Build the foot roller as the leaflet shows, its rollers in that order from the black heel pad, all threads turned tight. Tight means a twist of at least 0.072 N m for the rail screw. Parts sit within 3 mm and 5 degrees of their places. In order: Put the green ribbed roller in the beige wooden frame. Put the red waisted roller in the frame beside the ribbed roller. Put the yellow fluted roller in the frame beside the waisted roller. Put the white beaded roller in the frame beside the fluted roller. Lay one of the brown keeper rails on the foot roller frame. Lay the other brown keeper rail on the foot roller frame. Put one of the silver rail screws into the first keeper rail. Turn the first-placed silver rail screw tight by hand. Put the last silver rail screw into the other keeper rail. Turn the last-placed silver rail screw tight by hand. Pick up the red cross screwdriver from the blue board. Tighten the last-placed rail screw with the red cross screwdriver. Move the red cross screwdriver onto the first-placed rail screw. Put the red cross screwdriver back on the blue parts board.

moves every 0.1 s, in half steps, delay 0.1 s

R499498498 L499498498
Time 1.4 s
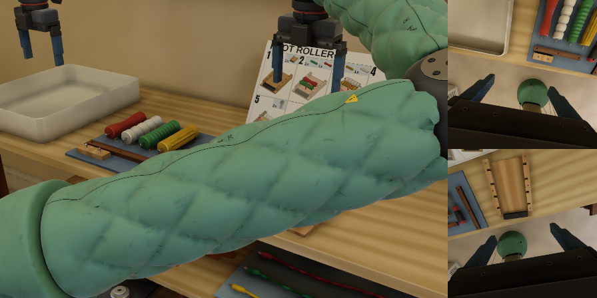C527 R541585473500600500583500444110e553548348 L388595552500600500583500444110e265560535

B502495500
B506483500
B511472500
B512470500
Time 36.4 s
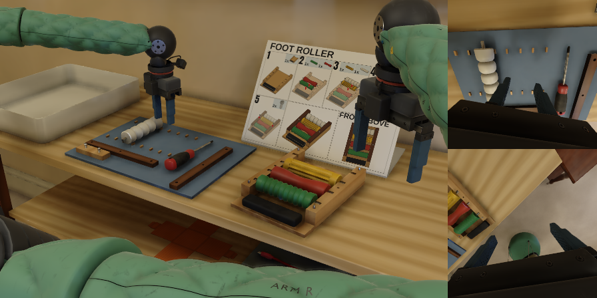C527 R566601423500600500546500411110e564574300 L458641567501600500570500428049e333570549

L433502540501472502500e461510498
L450500529500480500500e474506498
L473498517500488500500
L489496506500496500500
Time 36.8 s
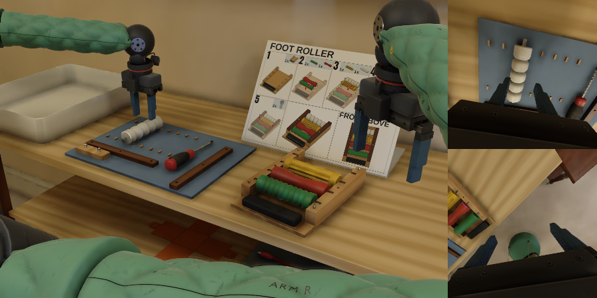C527 R566601423500600500546500411110e564574300 L445642576500600500582500443049e321571548

hold
hold
L497518499500502500505
L496540500
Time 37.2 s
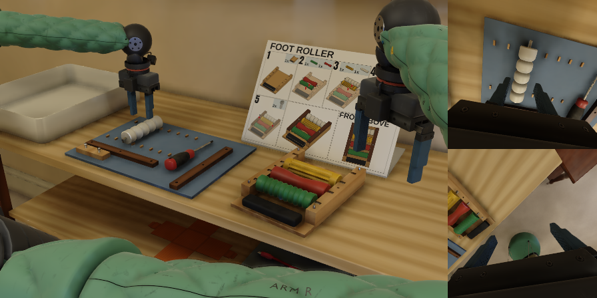C527 R566601423500600500546500411110e564574300 L443643577500600500584500446049e320571548

L496550500
L497548499
L499538498e516518505
L497526499e515508503
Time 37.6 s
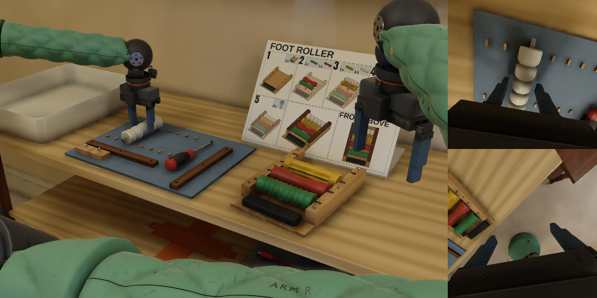C527 R566601423500600500546500411110e564574300 L443654577500600500584500446054e320577549

L497512499e511512503
Le511512503
hold
hold
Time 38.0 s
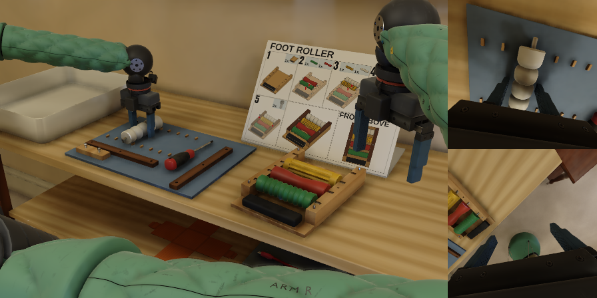C527 R566601423500600500546500411110e564574300 L443656577500600500584500446054e321578549

L497496499500500500460
L497496499500500500460
L499498498500500500460
L499498498500500500460
hold
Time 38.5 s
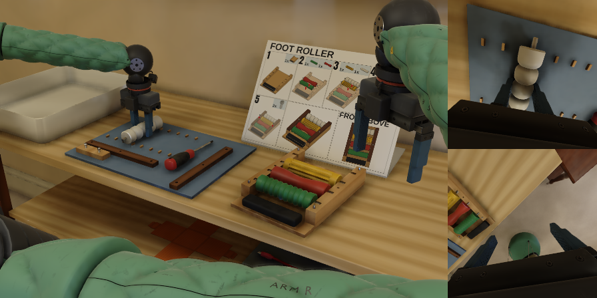C527 R566601423500600500546500411110e564574300 L443656577500600500584500446039e321577549

hold
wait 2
L497462499
L501428497e510474497
L519410490500508500500e523466497
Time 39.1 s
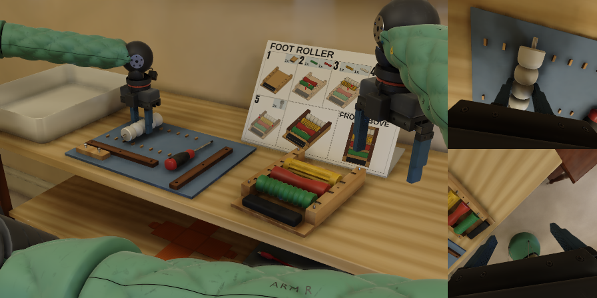C527 R566601424500600500546500411110e564574300 L443651577500600500584500446038e321577549

L541416478500518500500e547468500
L565444465500528500500e570482503
L587474455500536500500e587498506
L593496453500538500500e598504504
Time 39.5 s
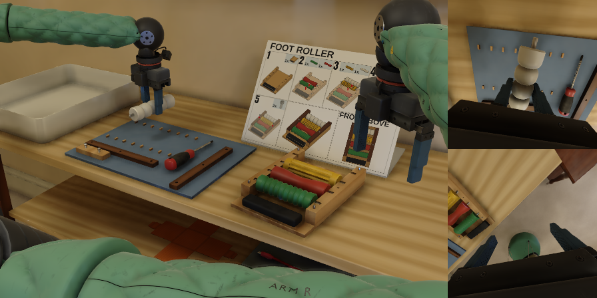C527 R566601423500600500546500411110e564574300 L454637571500600500574500433038e328569549

L594496452500538500500e600504501
L590494452499536498500e598504497
L590496452501538497500
L592496448502540499500
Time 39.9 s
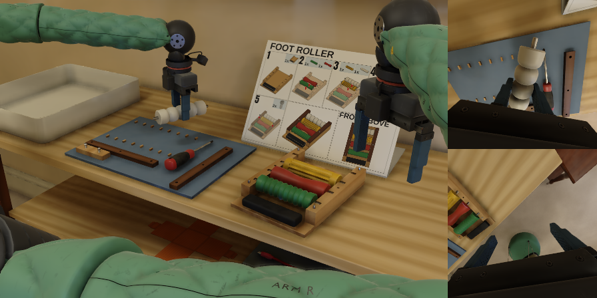C527 R566601423500600500546500411110e564574300 L476637561500600500551500414038e347569549

L590498452500536500500e602512486
L591496454499536498500e604510483
L591496454502538499500e602516479
L592496451502538499500e607518475
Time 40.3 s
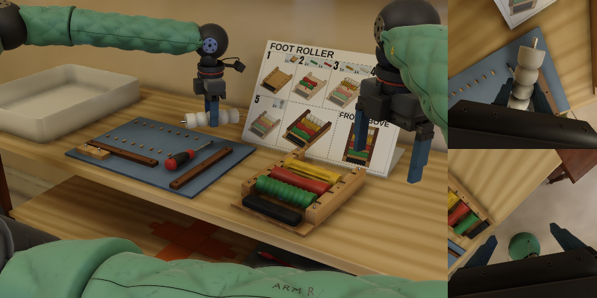C527 R566601423500600500546500411110e564574300 L496637550500600500525500403038e367569546

L592498451499538498500e607518470
L593494453499538498500e604516465
L592496451502538499500e605518459
L593496450502538499500e607522454
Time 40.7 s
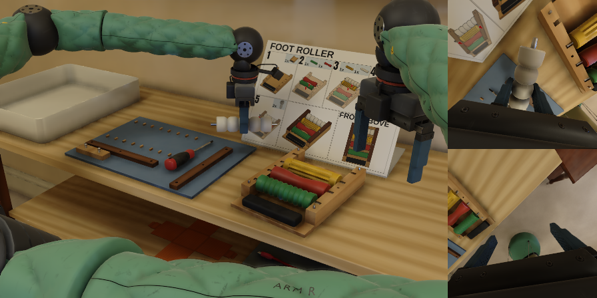C527 R566601423500600500546500411110e564574300 L517637540500600500495500400038e388571540

L592496451500538500500e609526449
L590496452499538498500e604522444
L591496454501538497500e603522438
L591494454502538499500e607526429
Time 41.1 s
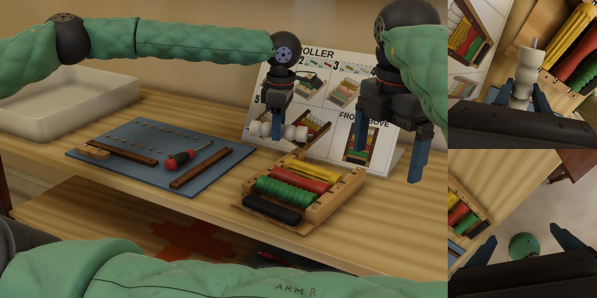C527 R566601423500600500546500411110e564574300 L539637529499600499466499406038e409574530

L590498452502536499500e610528421
L583510456501534497500e601532421
L574524460501532497500
L544536476502518499500
